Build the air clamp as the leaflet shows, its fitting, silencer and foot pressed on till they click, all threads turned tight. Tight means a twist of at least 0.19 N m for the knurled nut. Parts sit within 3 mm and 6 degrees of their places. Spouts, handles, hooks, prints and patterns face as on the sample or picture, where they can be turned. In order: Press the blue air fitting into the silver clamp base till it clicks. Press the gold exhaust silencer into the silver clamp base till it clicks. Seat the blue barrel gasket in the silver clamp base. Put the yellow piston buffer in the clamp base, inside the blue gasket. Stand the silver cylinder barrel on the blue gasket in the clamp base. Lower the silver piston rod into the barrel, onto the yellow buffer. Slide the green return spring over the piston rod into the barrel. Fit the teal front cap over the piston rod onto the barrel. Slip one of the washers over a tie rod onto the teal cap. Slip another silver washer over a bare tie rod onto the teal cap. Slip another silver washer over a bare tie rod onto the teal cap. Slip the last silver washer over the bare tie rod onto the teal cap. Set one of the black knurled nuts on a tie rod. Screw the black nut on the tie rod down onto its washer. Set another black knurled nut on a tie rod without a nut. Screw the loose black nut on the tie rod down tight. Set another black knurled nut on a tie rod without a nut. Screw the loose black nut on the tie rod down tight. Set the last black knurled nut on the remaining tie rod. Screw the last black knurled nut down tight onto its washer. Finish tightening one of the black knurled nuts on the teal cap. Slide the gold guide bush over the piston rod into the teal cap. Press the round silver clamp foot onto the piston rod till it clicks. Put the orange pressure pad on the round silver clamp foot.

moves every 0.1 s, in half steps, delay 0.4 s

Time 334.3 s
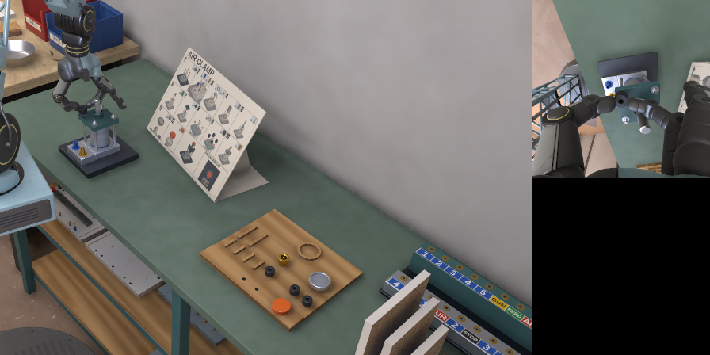C538 R390754645500600500586500551016t500479658i530607670m500519660r470607669e376592573

R502502498500408500500m500502500
R504502499500400500500t500498500m500502500
R504502499500398500500i500502499m500501500r500501499
R502502498502400502500i500508494r500507495
R502502498502400502500i500511492r500510492
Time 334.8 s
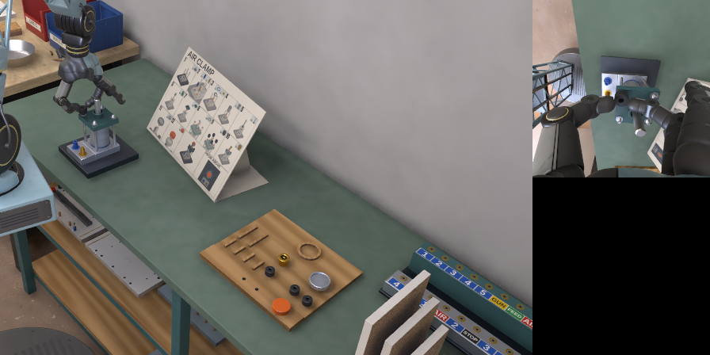C538 R390754645500600500566500575018t500478658i530609669m500520660r470611667e378592572

R502500498500400500500i500511491r500510492
R502500498500398500500i500508493r500507494
R502500498500400500500i500505496
R505502497500422502500r500503498
R505502497500458502500i500502499
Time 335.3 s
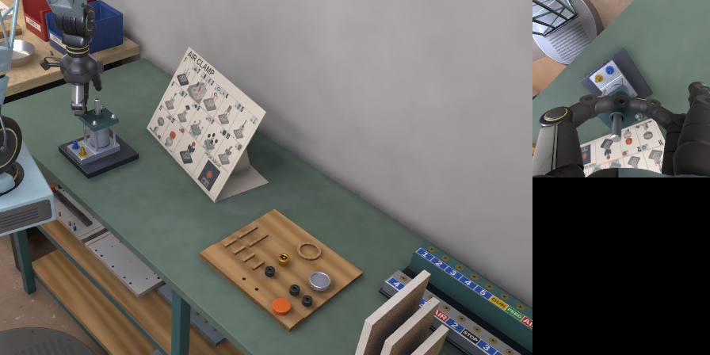C538 R390755645500600500483500599022t500477658i530615664m500522660r470617663e384592571

hold
R502500498
hold
Rt500502500m500498500
R503500496500502500500t500505500m500495500
